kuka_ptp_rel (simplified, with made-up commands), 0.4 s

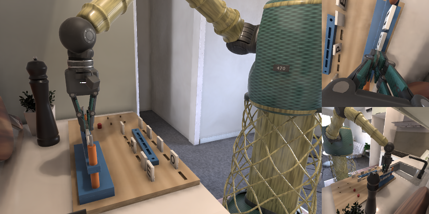R joints 125 18 12 73 -25 -55 -54, 913 -335 157, 1 0 -100, 88 -48 1, 7. Torso joints 730. Base. Camera 1230 186 381, -74 -60 -30, -63 78 0

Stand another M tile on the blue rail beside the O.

PTP_REL {A1 -0.15, A2 0.05, A3 -0.03, A4 -0.06, A5 -0.01, A6 0.10, A7 -0.07}
GRIP(0.4)
